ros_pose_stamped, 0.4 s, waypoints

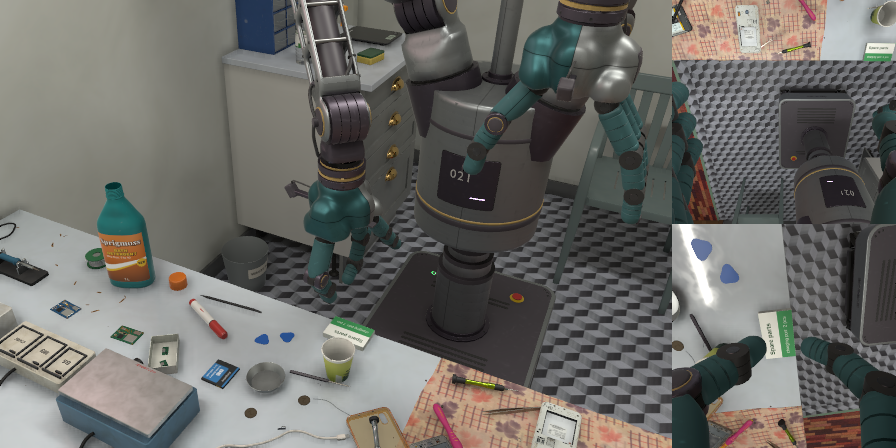R 665 -111 119, -1 -1 -100, -99 12 1, 39, tips 0 -35 232, 37 161 210, 0 32 234, -37 161 210. L 648 230 436, 0 0 -100, 0 -100 0, 202, tips 0 120 232, 37 -117 234, 0 -117 234, -37 -117 234. Camera 1512 293 873, -75 -37 -55, -45 89 1
right_pose: {position: {x: 0.6650, y: -0.1114, z: 0.1193}, orientation: {x: 0.665, y: -0.747, z: -0.002, w: 0.007}}
right_gripper: {position: 0.0391}
right_thumb: {thumb_x: 0.0000, thumb_y: -0.0353, thumb_z: 0.2317}
right_index: {index_x: 0.0368, index_y: 0.1606, index_z: 0.2099}
right_middle: {middle_x: 0.0000, middle_y: 0.0320, middle_z: 0.2342}
right_ring: {ring_x: -0.0368, ring_y: 0.1606, ring_z: 0.2099}
left_pose: {position: {x: 0.6481, y: 0.2297, z: 0.4359}, orientation: {x: -1.000, y: 0.000, z: 0.000, w: 0.001}}
left_gripper: {position: 0.2017}
left_thumb: {thumb_x: 0.0000, thumb_y: 0.1195, thumb_z: 0.2318}
left_index: {index_x: 0.0368, index_y: -0.1169, index_z: 0.2345}
left_middle: {middle_x: 0.0000, middle_y: -0.1169, middle_z: 0.2345}
left_ring: {ring_x: -0.0368, ring_y: -0.1169, ring_z: 0.2345}

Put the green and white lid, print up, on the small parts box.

right_pose: {position: {x: 0.6741, y: -0.0771, z: 0.0705}, orientation: {x: 0.697, y: -0.717, z: 0.001, w: -0.002}}
right_gripper: {position: 0.0396}
right_thumb: {thumb_x: 0.0000, thumb_y: -0.0357, thumb_z: 0.2316}
right_index: {index_x: 0.0369, index_y: 0.1656, index_z: 0.2051}
right_middle: {middle_x: 0.0000, middle_y: 0.0325, middle_z: 0.2343}
right_ring: {ring_x: -0.0369, ring_y: 0.1656, ring_z: 0.2050}
left_pose: {position: {x: 0.6483, y: 0.2299, z: 0.4356}, orientation: {x: -1.000, y: 0.000, z: 0.001, w: 0.001}}
